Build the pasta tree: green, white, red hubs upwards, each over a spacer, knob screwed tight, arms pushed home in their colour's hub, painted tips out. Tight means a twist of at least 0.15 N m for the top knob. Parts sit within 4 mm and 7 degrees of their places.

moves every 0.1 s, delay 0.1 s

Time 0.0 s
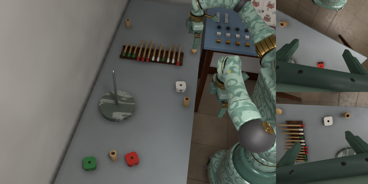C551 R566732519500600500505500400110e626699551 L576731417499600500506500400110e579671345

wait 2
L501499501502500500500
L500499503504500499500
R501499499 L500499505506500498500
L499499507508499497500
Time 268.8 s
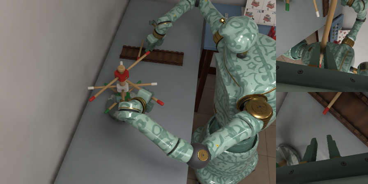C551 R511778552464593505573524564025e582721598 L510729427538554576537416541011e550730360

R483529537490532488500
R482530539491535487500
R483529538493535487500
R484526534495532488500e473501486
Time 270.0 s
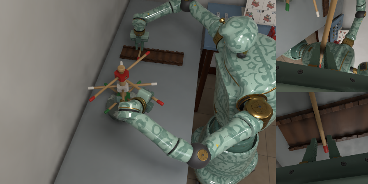C551 R498800580499600500598501481025e567725591 L510729427538554576537416541011e550729360

R501521499
R501523499
R501517500
R501509500
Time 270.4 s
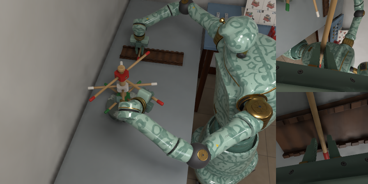C551 R498810580500600500598500481025e565728590 L510729427538554576537416541011e550729360

R501504500
hold
hold
R500499500500500500475
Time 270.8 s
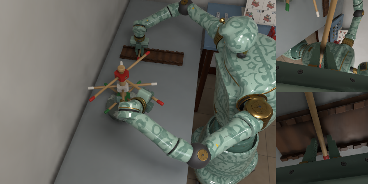C551 R498811580499600500598501481025e565729590 L510729427538554576537416541011e550729360

hold
hold
hold
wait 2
R501495500 L501501502
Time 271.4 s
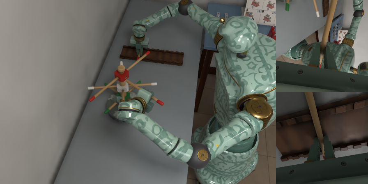C551 R498811580500600500598501481011e564729589 L510729427538554576537416541011e550729360

R501490500 L501503504501500499500
R500479499500498501500 L502506507503500497500
R498470496499493501500 L503510510504500496500
R494467490497483503500 L504513514505500495500
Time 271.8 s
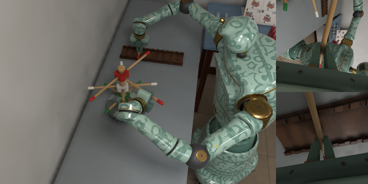C551 R498805580498600500599502484011e566727590 L510731430539550577534414539011e549732360

R489470484496473505500 L504516517507500494500
R486475479495465507500 L504519519508501494500
R484478476495459510500e498492498 L503520520508501493500
R483479475496458512500 L502518520507501493500
